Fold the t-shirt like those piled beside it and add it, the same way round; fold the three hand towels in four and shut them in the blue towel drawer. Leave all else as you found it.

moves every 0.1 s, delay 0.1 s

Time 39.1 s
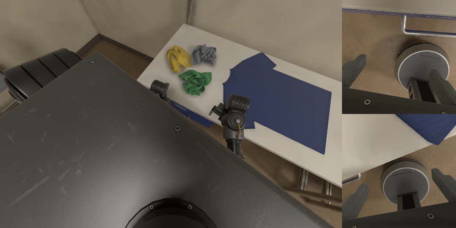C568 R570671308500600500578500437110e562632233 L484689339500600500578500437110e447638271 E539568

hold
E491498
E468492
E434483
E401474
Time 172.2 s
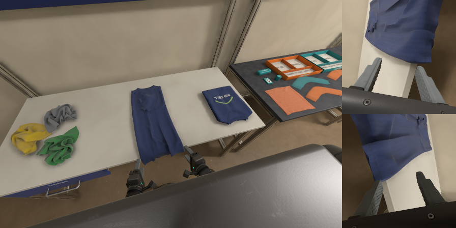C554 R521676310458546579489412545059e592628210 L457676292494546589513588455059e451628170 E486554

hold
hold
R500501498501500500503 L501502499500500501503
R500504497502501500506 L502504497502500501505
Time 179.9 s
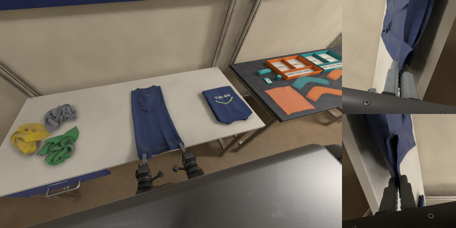C554 R513678322469531590492405530007e574635215 L460678305481531593508595470004e454635185 E486554

R492468522486502496500 L492468522485499497500e511506524
R491471523487502496500 L491471523486499496500e503510534
R490475524489501497500 L491475524488499497500e496513542
R490479524491501497500 L491479525491498498500e494512546
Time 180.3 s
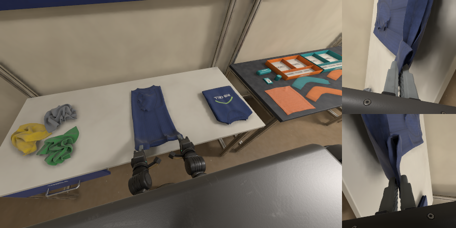C554 R510665329473548583487412547007e565638219 L457665313481548585512587453004e458637193 E486554

R490482525493501497500 L492482526493499499500e493510549
R490483526494501497500e468506537 L492483527493499499500e491508552
R490485528494501498500e479507548 L491485528493499499500e490505555
R490486529495501498500e486507554 L490487529494498499500e488503556
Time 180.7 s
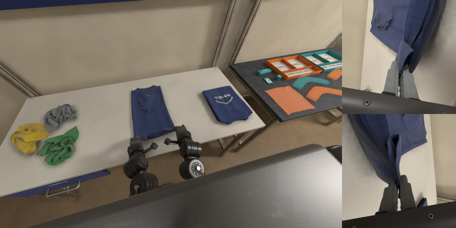C554 R506657339476558578484418556006e551640229 L454657323481558579515582444004e455641211 E486554

R492491526495502498500e487504548 L492491526495499500500e489500549
R493494522496501498500e486501538 L492493522496499500500e494498539
R495496515e490499526 L495496515497499500500e496497526
R497497509498501499500e495499518 L496497509498499499500e496498518
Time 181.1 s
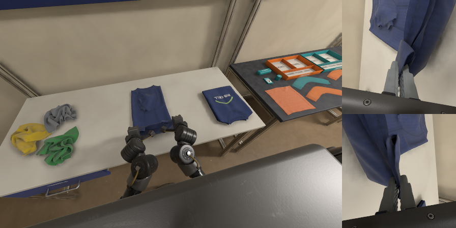C554 R503653349479563575483422561006e546642247 L450653333480563575516578439004e450642229 E486554

R499498504 L498499504499500500500e496499509
Le498500504
L500500500
hold
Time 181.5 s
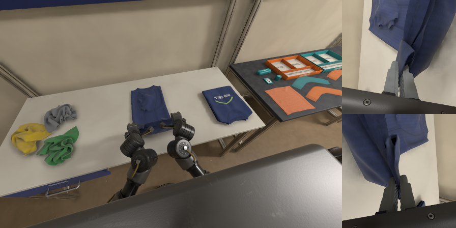C554 R502653352480565574483424562006e544642253 L449653336480564574517576438004e449641234 E486554

hold
hold
Le493500504
Le488500507
hold
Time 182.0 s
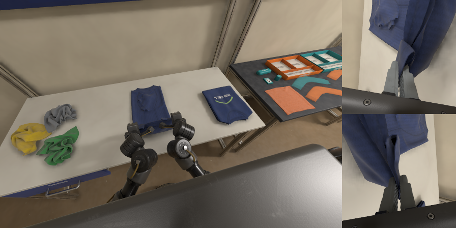C554 R502653352480565574483424562006e544642253 L450653336480564574517577438004e448641234 E486554

hold
hold
hold
Re506500502
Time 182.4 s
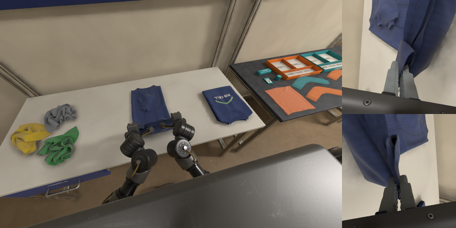C554 R502653352480565574483424562006e544642253 L449653336480564574517577438004e446641236 E486554

Re512501508
hold
hold
hold
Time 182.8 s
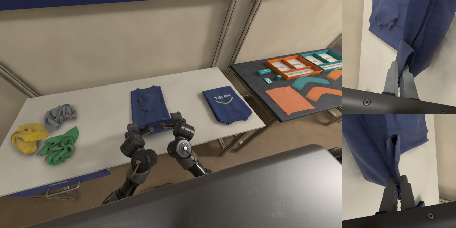C554 R502653352480565574483424562006e547642255 L449653336480564574517577438004e445641235 E486554

hold
B502500500
B508500500
B519500500
B531500500
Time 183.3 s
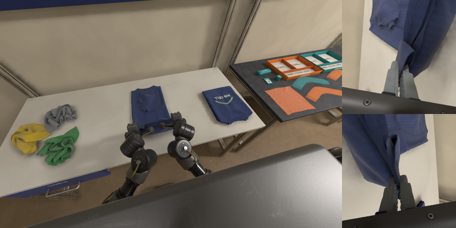C554 R502653352480564574483423562006e547642256 L449653336480564574517577438004e445641236 E486554

B542500500
B551500500
B558500500
B564500500
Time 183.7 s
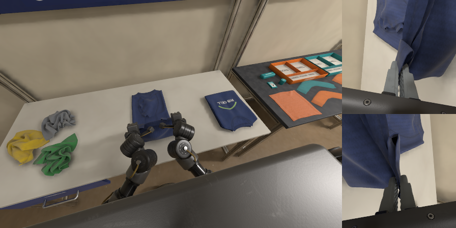C554 R502653352480564574483424562006e547642255 L449653336480564574517577438004e445641236 E486554

B567500500
B568500500
B567500499
B566500499
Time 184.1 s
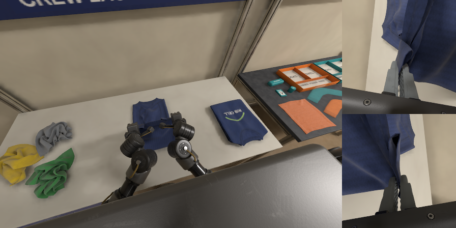C554 R502653352480565574483424562006e547642255 L449653336480564574517577438004e445641235 E486554

B560500500
B553500500
B545500500
B535500500
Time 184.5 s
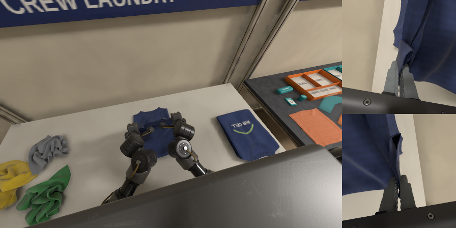C554 R502653351480565574483424562006e547642254 L450653335480565574517576438004e446641234 E486554

B524500500
B512500500
hold
hold
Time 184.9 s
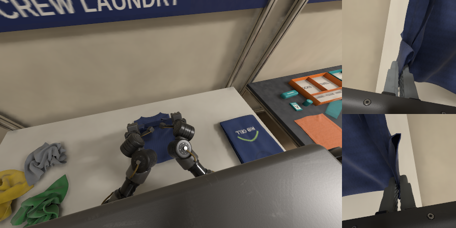C554 R502653351480565573483424563006e547642254 L450653335480565574517576438004e446641234 E486554

hold
hold
hold
hold
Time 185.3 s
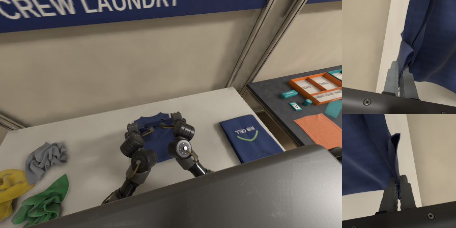C554 R502653352480564574483424562006e547642255 L449653336480564574517577438004e445641236 E486554

hold
hold
hold
hold
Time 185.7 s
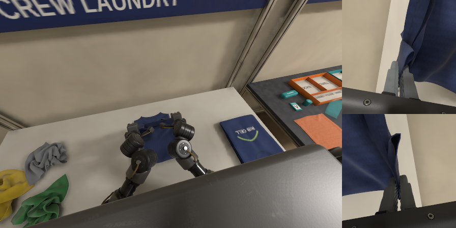C554 R502653352480565574483424562006e547642255 L449653336480564574517577438004e445641236 E486554

hold
hold
hold
hold
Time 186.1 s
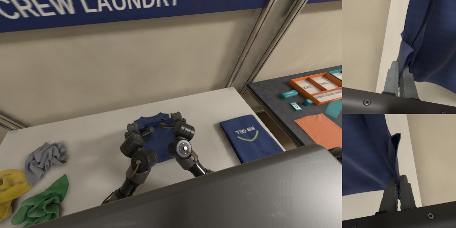C554 R502653352480565574483424562006e547642255 L449653336480564574517577438004e445641235 E486554

hold
R499501501499500500500 L500501501499500500500e504500500
R499502502498500500500 L499502503498500499500e508499501
R498504505496500499500 L498504505496500499500
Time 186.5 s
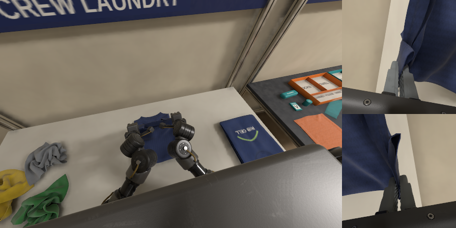C554 R502653352480565574483424562006e547642255 L449653336480564574517576438004e446641235 E486554

R497507507495500498500 L497507507495500499500
R496509510493500498500 L496509510493500498500e498496521
R495512512491500498500 L495512512491500497500e495494526
R495512514490500498500e490494532 L495512514489500497500e491493531
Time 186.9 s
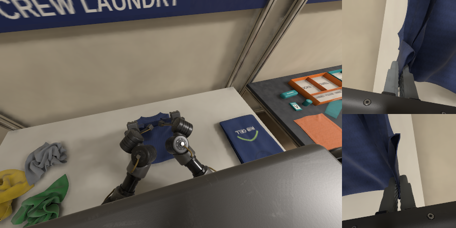C554 R501655354481570569481428567006e543641259 L448655338481569570518572433004e447640239 E486554

R494513514489500497500e497493537 L495513513489500497500e489491531
R496514513489500497500e497492536 L495513513489500497500e491491529
R496514512489500497500 L495514513489500497500e495491526
R496514512489500497500 L495514512489500497500e494491524
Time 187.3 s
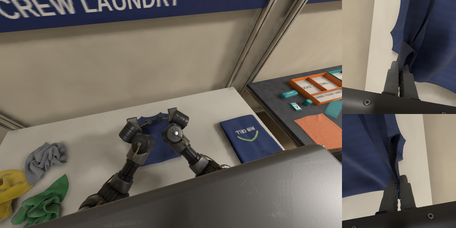C554 R499660359484579559479439576006e540639272 L446661343484579559521561424004e444637250 E486554

R495514512489500497500e493490527 L495514512489500497500e490491523
R494515511486500497500e498488533 L495515511486500496500e487488526
R496516510483500496500e500486538 L495515510483500495500e489486529
R497515510481500495500e495483538 L496515510481500495500e494484530
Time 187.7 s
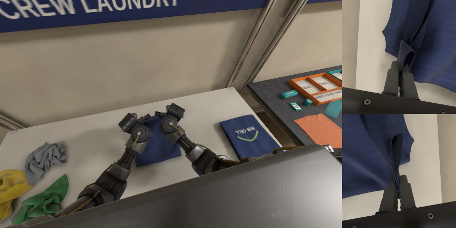C554 R497666364487588546477452585006e538635283 L445666348487588546523548415004e441634260 E486554

R498516510481500495500 L496515509481500495500e501484529
R497515509481500495500 L496515509481500495500e508481529
R497515508481500495500 L496515508481500494500
R496514508481500495500 L496515508481500494500
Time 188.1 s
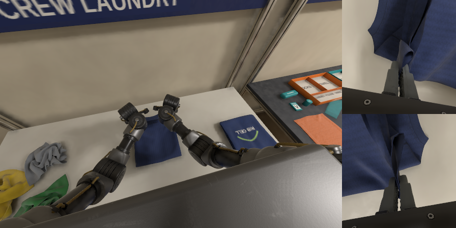C554 R496673368494597523475477594006e533627295 L443672352493597523526524406004e440627271 E486554

R497515508481500495490 L496515508481500495500
R498515509481500495500 L496515508481500495500
R498514508482500495500 L497514507482500495500
R498512506484500496500 L498512505485500496500
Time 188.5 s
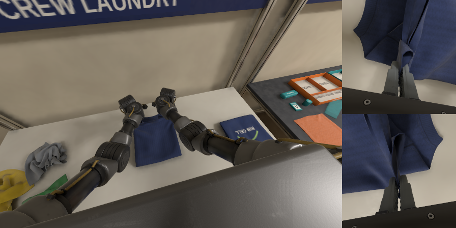C554 R494679371501600497474504596005e522614307 L441679355501600496527496404004e445615286 E486554

R497510504487500497500 L499509504487500497500
R497507502492500498500e506461533 L499507502491500498500
R498503500495500499500e513480522 L500503501495500498500
R501502498497500500500
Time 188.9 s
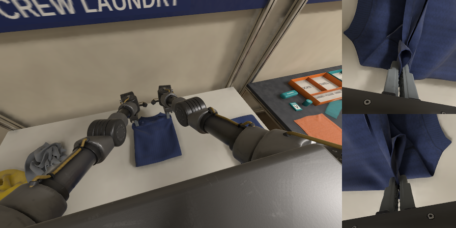C554 R493683373506598479474522594005e519594322 L441683357505597478526478406004e442596300 E486554

L500500499499500499500
hold
hold
hold
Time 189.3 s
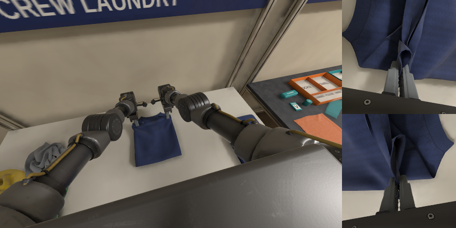C554 R493683373506597476474524594005e521593325 L441683357506597476526476406004e440594302 E486554

hold
L500500500
R501500500
R501500500
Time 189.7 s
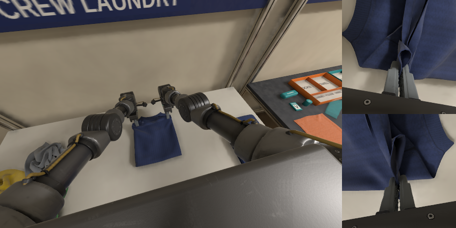C554 R493683373506597476474524594005e521593325 L441683357506597476525476406004e440594302 E486554

hold
hold
R500503503502500500500e505512493 L500503502503500501500
R499506504505500501534e508525489 L500506504505500501535
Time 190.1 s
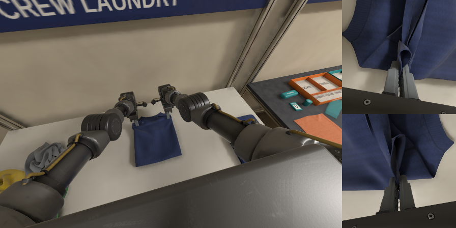C554 R493683373506597476474524594005e521593325 L441683357506597476526476406004e440593302 E486554

R499508505506500502500e508527486 L500507505506500502500e505516490
R499506506506500502500 L500505506506500502500e504518488
R498504507506500502500 L499504506506500502500e504520487
R497502507506500502500 L499502506506500501500e503516489
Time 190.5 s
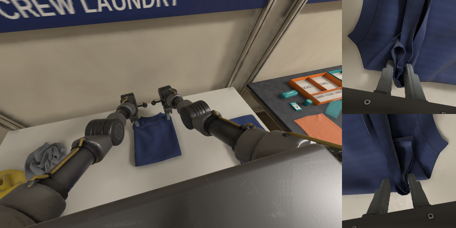C554 R493686375505598483474517595038e524601321 L440685359504599483526483405026e441599299 E486554

R498501506506500502500 L498501506505500501500e502512492
R498500507505500501500 L498500507505500502500e501508494
R498500507505500501500 L498500508505500502500
R497499509505500501500 L498500508505500501500
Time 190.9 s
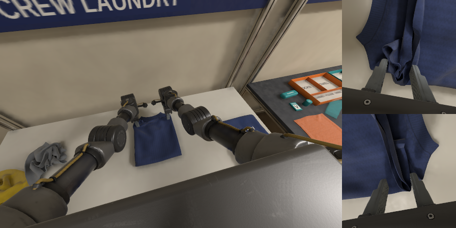C554 R492686378502600491474510596039e525606318 L440686362503600491526490404039e442604295 E486554

R498501508505500501500 L497501508505500501500
R497499510506500502500 L497500509506500502500
R497500511507500502500 L497500511507500502500
R497500512508500502500 L497500512508500502500
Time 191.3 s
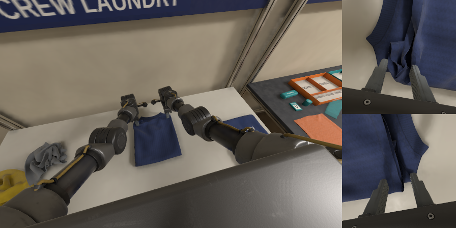C554 R491686381501600498474503596039e526607317 L439686365501600498526497404039e443605294 E486554

R497500513508500502500 L497499514508500502500
R497500513508500502500 L496500513508500502500
R497500512507500502500 L497500512507500502500
R497500510507500502500 L497500509507500502500
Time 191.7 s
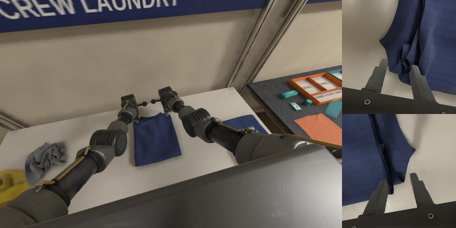C554 R490686386498600508474492596039e526608316 L438686370498600508526508404039e443607293 E486554

R498499507507500502500 L498499507507500502500
R499498504506500502500 L499498504507500502500
R500493502506500502500 L500494502506500502500
R500489500505500501500 L500489501505500501500
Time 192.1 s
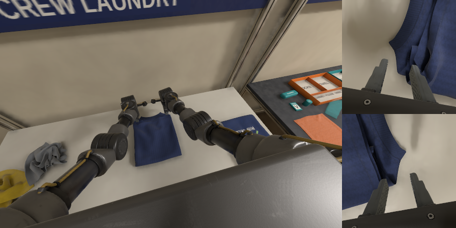C554 R489686389495599517474483595039e528611314 L437686373495598517526517405039e443610290 E486554

R500485499504500501500 L499485500504500501500
R499482500504500501500 L499482500504500501500
R500479500504500501500 L500479499504500501500
R500478499504500501500 L501478499504500501500
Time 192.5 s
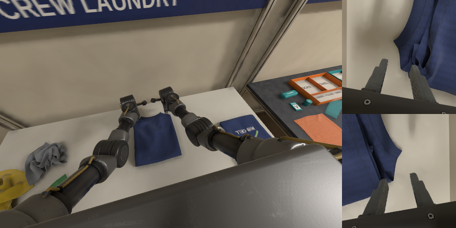C554 R489680389494597522474477594039e530617310 L437680373494597523526524406039e444615285 E486554

R501485499503500501500 L501485499
hold
R500500500 L500500500
hold
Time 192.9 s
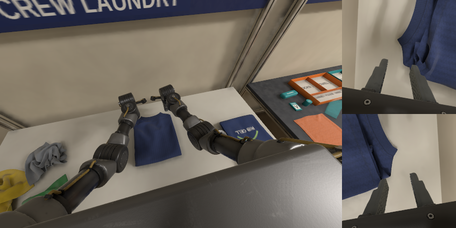C554 R489674389493596527475472593039e532620307 L437674373493596526525527407039e443618283 E486554

hold
hold
hold
R500499499 L500499500
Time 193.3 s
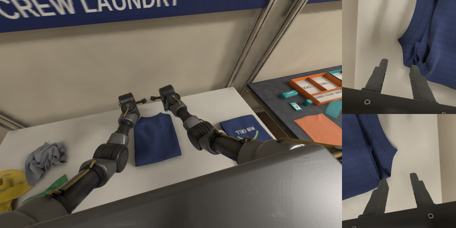C554 R489675389493596527475472593039e533619307 L437675373493596526525527407039e443618283 E486554

R499499500 L500499500
hold
hold
hold
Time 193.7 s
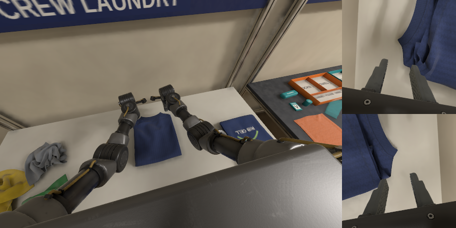C554 R489674389493596526475472593039e532619307 L437674373493596526525527407039e443618283 E486554

R501499495500500500461 L501500496500500500460
R502499490 L502499491e503507492
R504499481 L504499483501500500500
R505498473501500500500 L507497475
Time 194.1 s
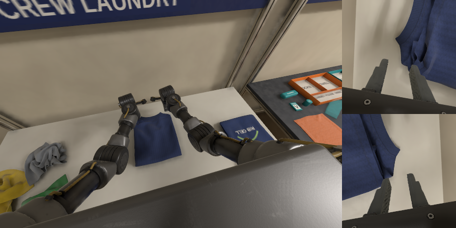C554 R489674386493596526475473593022e533621306 L437674371493596526526527407031e443619281 E486554

R507498463 L509498465501500501500
R507498457501500500500 L511497460
R507498453 L512499457
R507499453501500500500 L512499457501500500500
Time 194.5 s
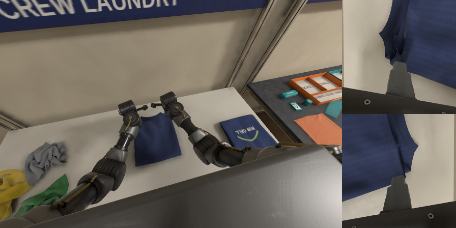C554 R492673372492596528475471592000e539629296 L441673358492596528525529408000e440628271 E486554

R507500456 L512500458
R507501457501500500500 L511500459501500500500
R507501459 L511501461
R506503460 L510503461499500500500
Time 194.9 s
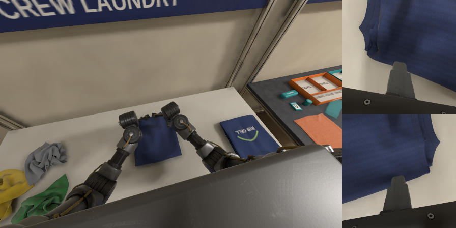C554 R495673355492595530475469592000e549637284 L446673341492595530525531408000e431635258 E486554

R506508459498500500500 L510509460
R506514458497500500500 L510514459497500499500e481504480
R506519460497500500500 L510519461497500499500
R505521466498500499500 L509521466497500499500
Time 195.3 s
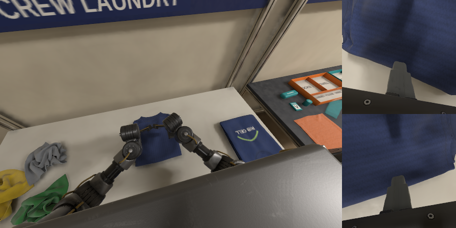C554 R497676339492596528475471592000e558640276 L450676326492596528525529408000e421637250 E486554

R504521475498500499500 L507521475
R503519484498500499500 L505519485498500500500
R501516492498500500500 L503516493
R500514496 L501514497
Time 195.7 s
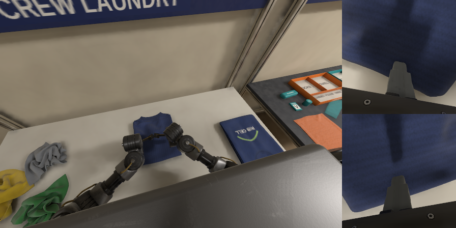C554 R498684330494596525475474593000e564641271 L452684317493596525525526407000e422639242 E486554

R500512498 L500512498
R500511498 L500511499
R500510499 L500510499
R500509500 L500509499
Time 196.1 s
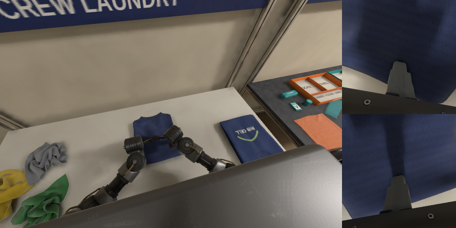C554 R499689329493597525475474593000e564642268 L453689317493597525525526407000e427641238 E486554

R500507500 L500508499
R500506499 L500506500
hold
R500503500 L500503500
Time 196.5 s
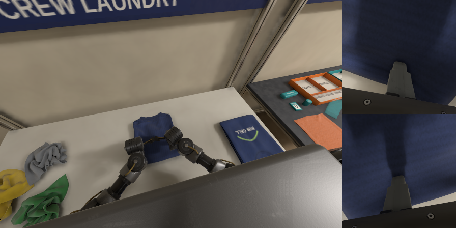C554 R498691329493597525475474593000e563642268 L453691317493597525525526407000e430642236 E486554

hold
hold
hold
B499500500
B493500500
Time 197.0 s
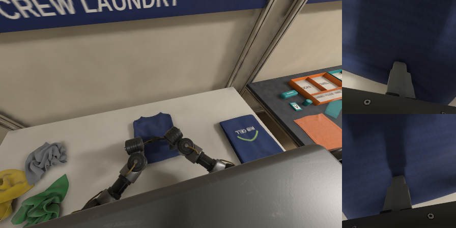C554 R498691329493597525475474593000e563642268 L453692317493596525525526407000e431642236 E486554

B483500500
B472500500
B461500500
B451500500
